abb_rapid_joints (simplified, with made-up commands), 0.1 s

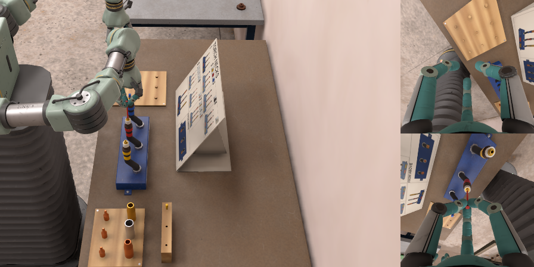R joints 102 14 -89 94 -113 112 44, 468 -4 256, -3 2 -100, -100 0 3, 2, tips 0 -8 146, 8 5 146, -9 5 146. L joints 107 64 -96 117 -118 117 14, 413 329 245, 0 0 -100, 100 0 0, 35, tips 0 26 146, 22 -13 146, -22 -13 146. Torso joints 335. Base. Camera 627 -1221 1375, 5 69 -72, 100 -3 3
T_ROB_R: MoveAbsJ [102.0,14.4,-89.3,94.2,-113.1,112.3,43.5], v10, fine, tool0;
T_ROB_R: g_MoveTo 2.5;
T_ROB_R: Set_thumb [0.0,-8.3,145.9];
T_ROB_R: Set_index [7.9,4.6,146.1];
T_ROB_R: Set_middle [-9.1,4.8,145.9];
T_ROB_L: MoveAbsJ [107.3,63.9,-95.7,117.3,-118.2,117.1,14.4], v10, fine, tool0;
T_ROB_L: g_MoveTo 35.3;
T_ROB_L: Set_thumb [0.0,25.9,146.2];
T_ROB_L: Set_index [22.0,-12.6,146.4];
T_ROB_L: Set_middle [-22.3,-13.0,146.1];
Set_torso [335.1];
Set_base [0.0,0.0,0.0];

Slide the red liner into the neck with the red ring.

T_ROB_R: MoveAbsJ [101.8,14.4,-89.3,94.2,-113.3,112.1,43.6], v20, fine, tool0;
T_ROB_R: g_MoveTo 0.0;
T_ROB_R: Set_thumb [0.0,4.4,139.0];
T_ROB_R: Set_index [-8.1,-3.6,136.0];
T_ROB_R: Set_middle [8.0,-4.4,135.0];
T_ROB_L: g_MoveTo 35.4;
T_ROB_L: Set_thumb [0.0,25.3,146.2];
T_ROB_L: Set_index [21.7,-12.0,145.8];
T_ROB_L: Set_middle [-22.7,-12.2,146.0];
Set_base [0.1,-0.1,0.0];
